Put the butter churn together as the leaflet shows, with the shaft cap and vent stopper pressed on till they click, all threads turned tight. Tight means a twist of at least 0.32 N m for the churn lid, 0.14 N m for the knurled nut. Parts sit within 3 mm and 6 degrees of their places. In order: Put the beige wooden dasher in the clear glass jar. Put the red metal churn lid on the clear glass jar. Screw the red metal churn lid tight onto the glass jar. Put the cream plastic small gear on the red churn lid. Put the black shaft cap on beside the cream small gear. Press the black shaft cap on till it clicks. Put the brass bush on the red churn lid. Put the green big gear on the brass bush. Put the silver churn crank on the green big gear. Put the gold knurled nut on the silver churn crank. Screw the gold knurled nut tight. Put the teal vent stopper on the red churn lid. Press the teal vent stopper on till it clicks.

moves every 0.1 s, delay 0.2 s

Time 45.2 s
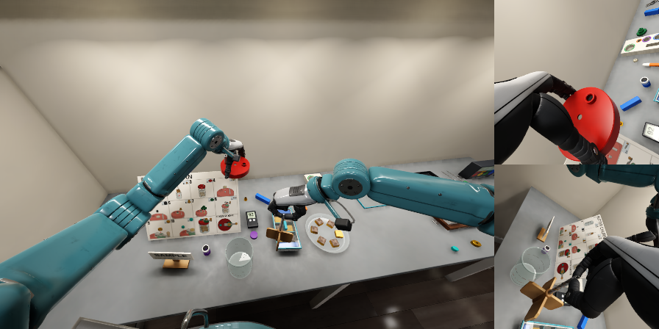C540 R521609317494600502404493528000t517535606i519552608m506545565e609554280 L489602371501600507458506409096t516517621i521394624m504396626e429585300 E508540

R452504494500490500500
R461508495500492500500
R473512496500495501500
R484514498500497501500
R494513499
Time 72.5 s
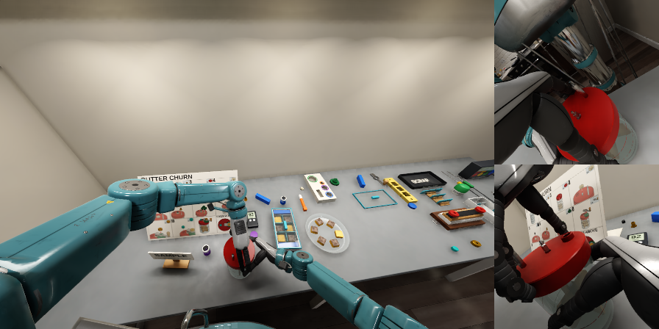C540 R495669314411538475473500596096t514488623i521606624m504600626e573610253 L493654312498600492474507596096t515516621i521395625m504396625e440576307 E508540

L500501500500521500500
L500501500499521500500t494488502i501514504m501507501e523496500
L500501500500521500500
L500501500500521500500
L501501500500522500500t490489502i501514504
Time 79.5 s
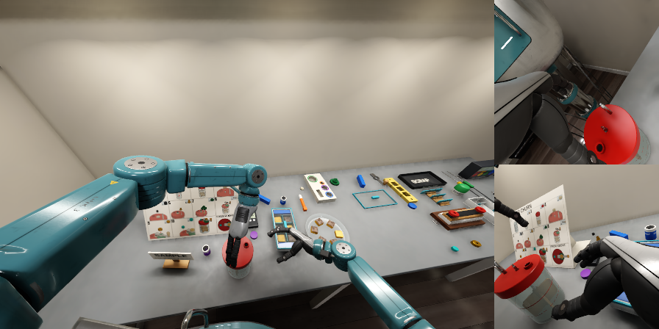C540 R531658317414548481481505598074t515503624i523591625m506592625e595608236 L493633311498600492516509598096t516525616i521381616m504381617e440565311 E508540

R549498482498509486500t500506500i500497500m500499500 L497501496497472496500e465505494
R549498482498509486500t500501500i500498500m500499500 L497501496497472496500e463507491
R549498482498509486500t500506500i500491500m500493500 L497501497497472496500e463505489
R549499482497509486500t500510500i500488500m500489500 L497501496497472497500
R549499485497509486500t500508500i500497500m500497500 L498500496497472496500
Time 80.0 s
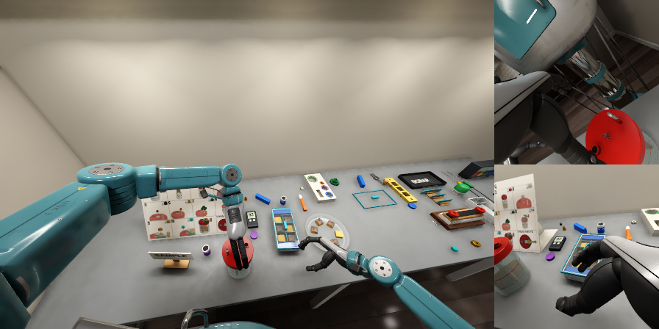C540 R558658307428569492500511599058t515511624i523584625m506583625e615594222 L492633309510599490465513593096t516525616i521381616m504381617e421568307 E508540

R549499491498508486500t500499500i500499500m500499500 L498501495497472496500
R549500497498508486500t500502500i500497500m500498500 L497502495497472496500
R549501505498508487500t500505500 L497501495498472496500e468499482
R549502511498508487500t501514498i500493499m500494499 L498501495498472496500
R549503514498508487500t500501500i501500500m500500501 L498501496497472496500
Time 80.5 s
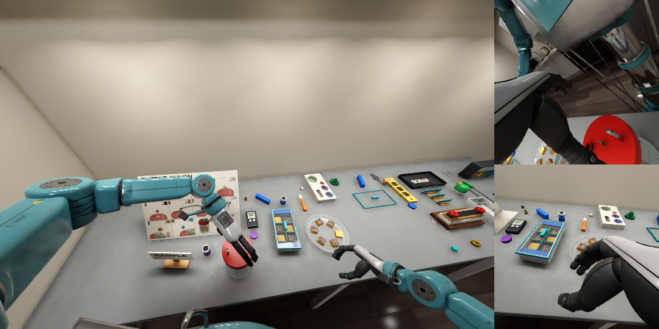C540 R586658303447585499519513597042t515518625i523575625m506575625e623583217 L491634307521597493424521561096t516525616i521381616m504381617e403569298 E508540

R549503516498508488500t500498500i500501500m500500501 L498502496497472497500
R547503516498507488500 L498502496498473497500
R545502515498507488500 L498501495498474497500
R540502513498506489500 L499500495498477497500
R534502512499506491500 L500499495498480496500e488510482
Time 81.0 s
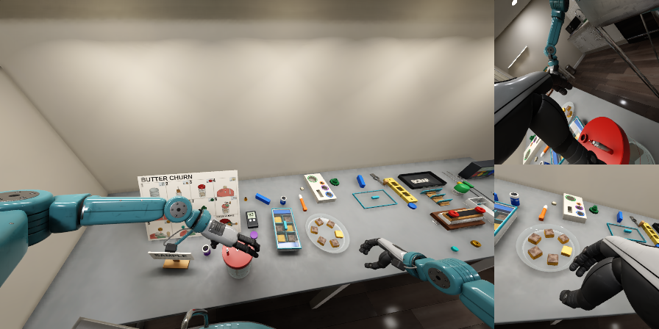C540 R612660311468595502535510593037t515521624i524573625m506573626e624583221 L490635305528596502405528515096t516525616i521381616m504381617e391567290 E508540

R531502511499505492500 L501500496498482497500
R535502511499506491500 L499502497498482498500
R543502514498507489500 L499501498499480498500
R545502515498507488500 L498501498499482498500
R540503514498506489500 L499501499500487498500
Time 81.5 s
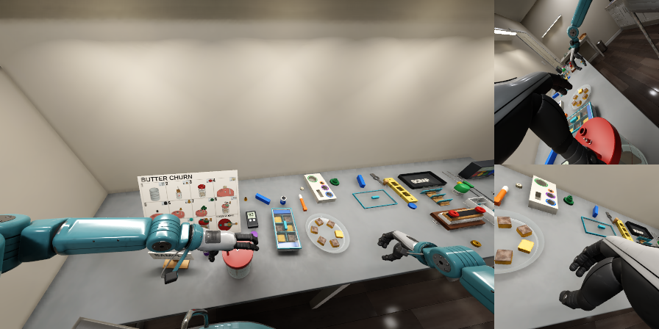C540 R636661318486599502548505588037t515521624i523573625m506573626e622586229 L490635303531594510409533476096t516525616i521381616m504381617e386578276 E508540

R530503511499505492500 L499501500500493499500
R520501507499503494500
R511500504 L500500500
hold
hold
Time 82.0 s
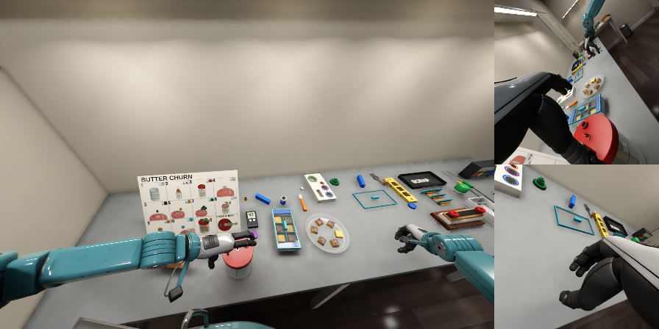C540 R650662323499600500555501584037t515521624i523573625m506573626e619588237 L490635303531594513413534464096t516525616i521381616m504381617e385583269 E508540

hold
R500500500 L500499500
Re503502498 Le499503500
Re505504496 Le498506501
R500499500e506507494 Le497508502
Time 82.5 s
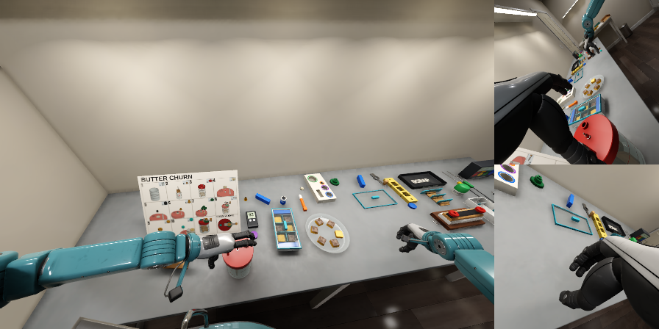C540 R651662323500600500554500584037t515521624i523573625m506573626e619587237 L490634303531594513413534465096t516525616i521381616m504381617e385583269 E508540

Re507508494 Le497509503
Re508509494 Le497511504
Re508510494 Le497512505
R500500500e508510494 Le497512505
Re507509495 Le497512505
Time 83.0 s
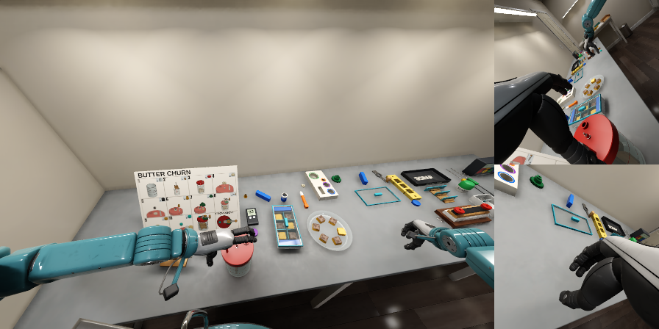C540 R651652322500600500554500584037t515521624i523573625m506573626e623582234 L489624302531594513413534465096t516525616i521381616m504381617e383579270 E508540

Re506508496 Le498511504
R500501500e505507497 L500500500e498509503
Re504505498 L500501500e499506502
Le499503502
hold
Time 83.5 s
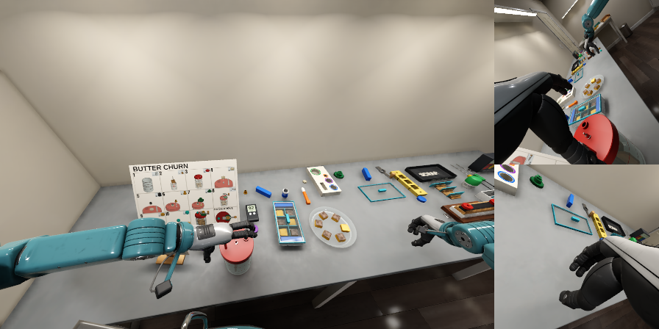C540 R650645321500600500554500584037t515521624i523573625m506573626e626579231 L489617301531594513413534465096t516525616i521381616m504381617e382577271 E508540

hold
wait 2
B500499502
B499495509
B499490519
B499485529
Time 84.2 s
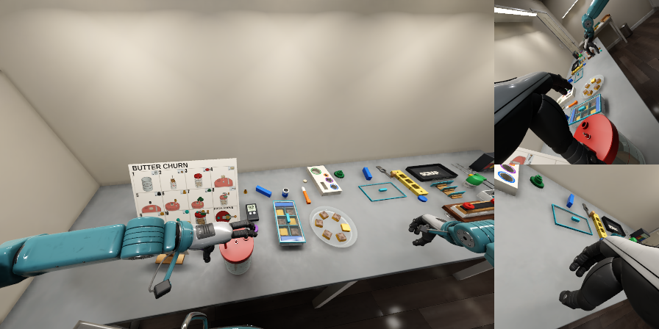C540 R651644321500600500554500584037t515521624i523573625m506573626e626579231 L489617301532594513413534465096t516525616i521381616m504381617e383577271 E508540

B498481539
B498476548
B498472556
B497469563
B497466568
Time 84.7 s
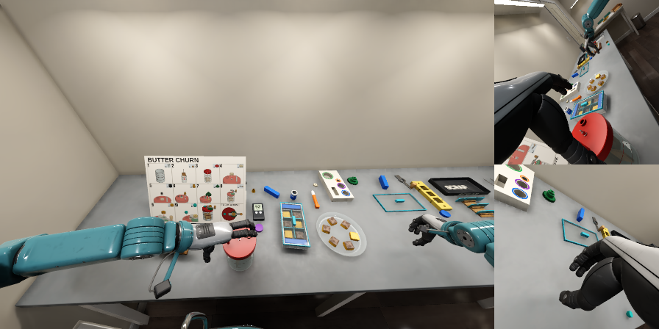C540 R651644321500600500554500584037t515521624i523573625m506573626e628579233 L489617301532594513413534465096t516525616i521381616m504381617e383577268 E508540

B498463572
B498462576
B498462577
B498462577
B497462576
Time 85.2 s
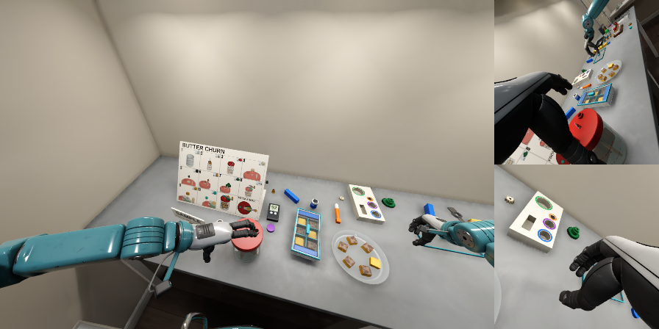C540 R650644321500600500554500584037t515521624i523573625m506573626e627579234 L489617301531594513413534465096t516525616i521381616m504381617e383577267 E508540

B497463573
B498465569
B498469563
B498472557
B498476549
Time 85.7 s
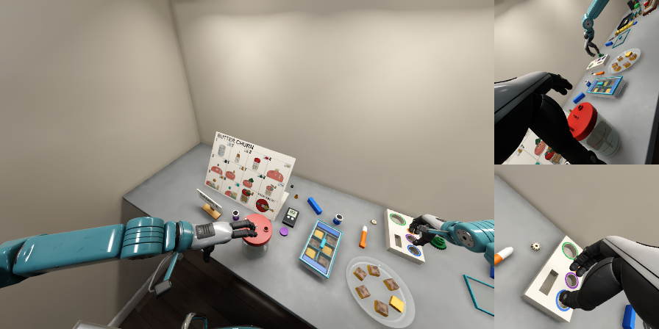C540 R650644321500600500554500584037t515521624i523573625m506573626e627579234 L489617301531594513413534465096t516525616i521381616m504381617e382577268 E508540

B498480540
B498485530
B499490521
B500495510
hold
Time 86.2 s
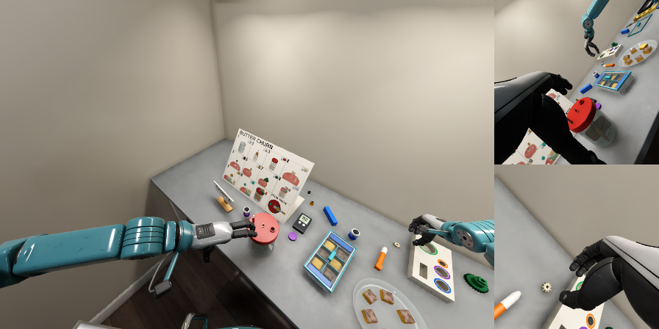C540 R650644321500600500554501584037t515521624i523573625m506573626e626579232 L489617301531594513413534465096t516525616i521381616m504381617e382577271 E508540

hold
hold
hold
hold
E497501
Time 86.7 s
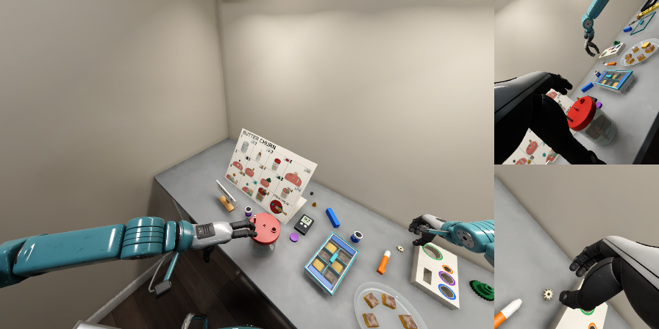C540 R650644321500600500554500584037t515521624i523573625m506573626e626579231 L489617301531594513413534465096t516525616i521381616m504381617e382577271 E508540

E479507
E449517
E418527
E398533
E397533
E416527
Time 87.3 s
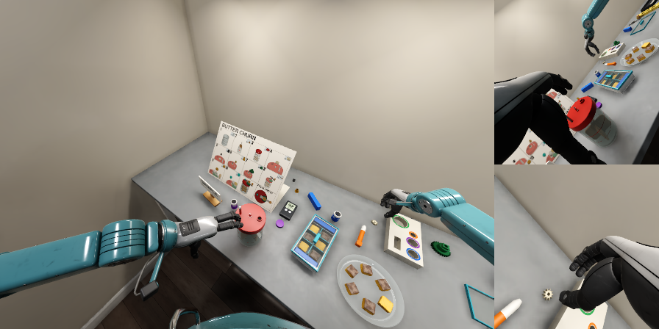C544 R625643355500600500533500594037t515521624i523573625m506573626e622577261 L473615297527594520424534445096t516525616i521381616m504381617e376575243 E494545

E448517
hold
hold
hold
hold
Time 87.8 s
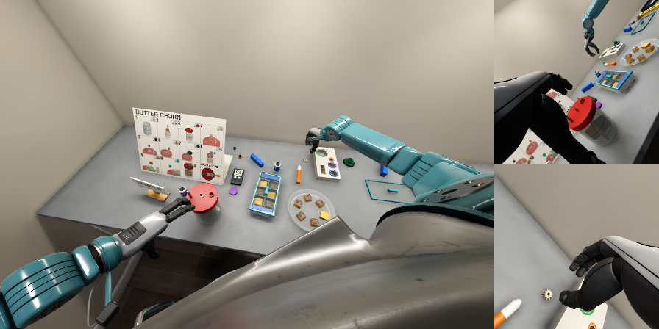C551 R574640391500600500498500600037t515521624i523573625m506573626e604575303 L451613285519594528447534422096t516525616i521381616m504381617e379573200 E474551

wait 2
R501501500
R501503499
R501508499
R502512499500501500500
R501515499
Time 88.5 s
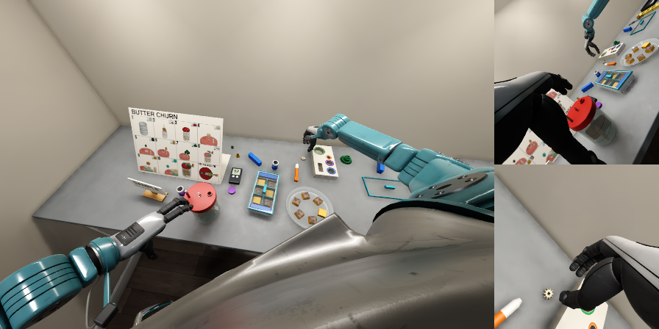C551 R573642392500600500498500600037t515521624i523573625m506573626e603576303 L451613284519594529448534422096t516525616i521381616m504381617e379573200 E473551

R500516499
R500513500
R500509500
R500504500
hold
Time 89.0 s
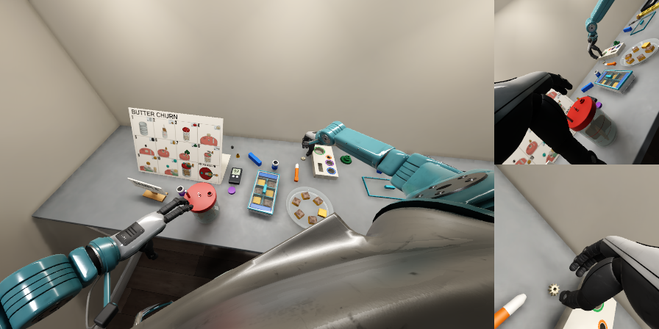C551 R573649391500600500499500600037t515521624i523573625m506573626e600579303 L451613284519594529448534422096t516525616i521381616m504381617e379573200 E473551

hold
R500503500
R500506500
R500511500
R500515500
R500519500
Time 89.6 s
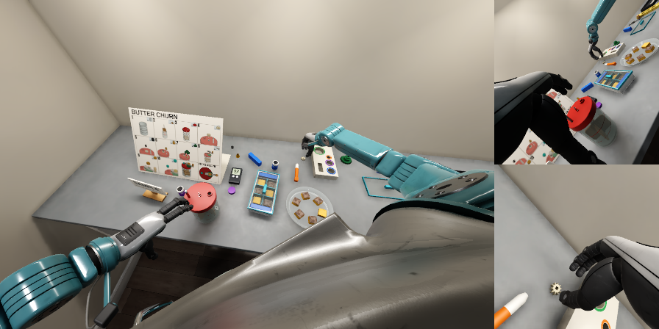C551 R574651391500600500499500600037t515521624i523573625m506573626e599580303 L451613284519594529448534422096t516525616i521381616m504381617e379573200 E473551

R500520500501500499500
R500518499
R500514499
R500509500
R500505501
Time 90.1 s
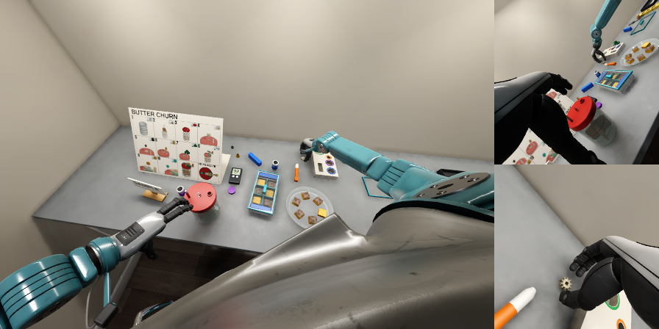C551 R574661391500600500499500600037t515521624i523573625m506573626e594585303 L451613284519594529448534422096t516525616i521381616m504381617e379573200 E473551

R500503500
R500501500
hold
Rt500502500i500498500m500496499
Rt500505500i500496500m500494499
Rm500495500
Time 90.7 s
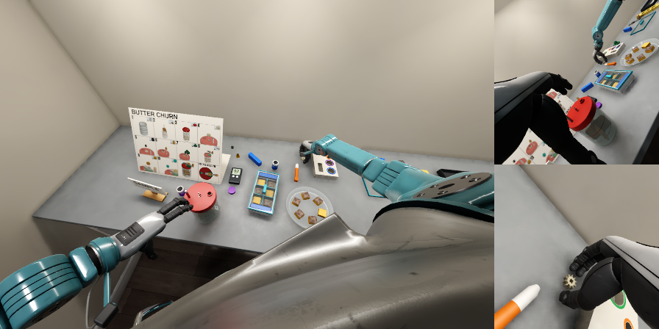C551 R574663391501600500499500600036t515521624i523573625m506572625e593585303 L451613284519594529448534422096t516525616i521381616m504381617e379573200 E473551

Rt500504500i500496500m500496500
Rt500504500i500496500m500496500
Rt500504500i500496500m500495500
Rt500504500i500496500m500495500
Rt500504500i500496500m500495500
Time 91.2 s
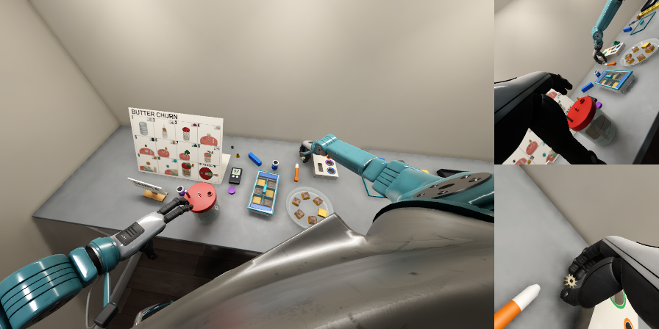C551 R574663391500600500499500600025t515526624i523567625m506565625e593585303 L451613284519594529448534422096t516525616i521381616m504381617e379573200 E473551

Rt500504500i500496500m500495500
Rt500505500i500496500m500495500
Rt499500500i500501500m500498500
Rt500506498i500499499m500498498
Rt500511497i499496499m500496498
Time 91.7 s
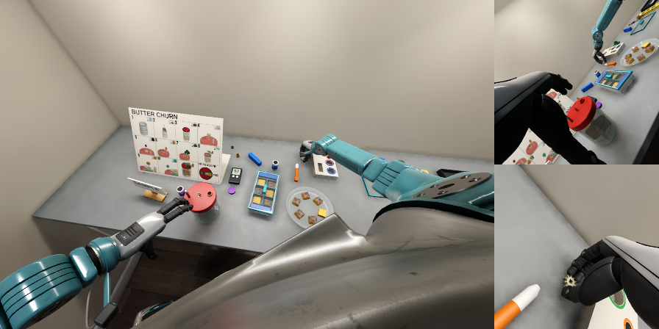C551 R574662391500600500499500600017t515529625i524563625m506559626e593585303 L451613284519594529448534422096t516525616i521381616m504381617e379573200 E473551

Rt501515495i499494498m500495497
Rt501513496m499494497
Ri499494498m499493497
hold
hold
R500498500 L498503501500497500500
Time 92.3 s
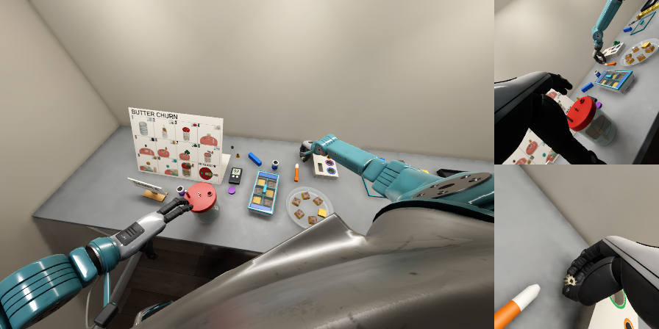C551 R574663391501600500499500600014t516532624i523562625m506560625e593585303 L451613284519594529448534422096t516525616i521381616m504381617e379573200 E473551

R500495500 L495507501500494500500
R500488500 L491513503501489500500
R500482500 L487518504501483500500
R497475499500498501500 L484522505501479499500
R493470498501496501500 L482525506502477499500
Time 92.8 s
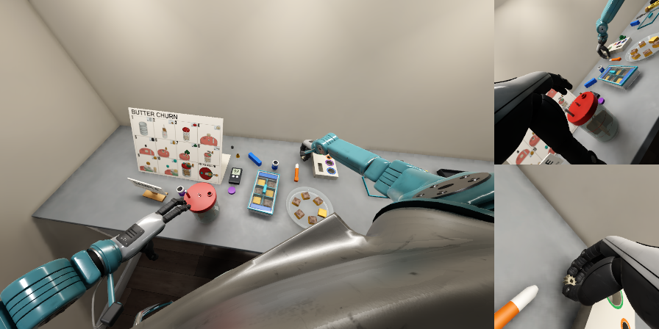C551 R574659391501600501499499600014t516532624i523562625m506560625e596583303 L448617285515594531458535416096t516525616i521381616m504381617e382578195 E473551

R485468496503491500500 L483524505502477500500
R476469494505486501500 L485521504501480500500
R467471491506480502500t499511497 L489515503501486500500
R460472489508476502500 L493509502501491501500
R456472489509474502500 L497504501
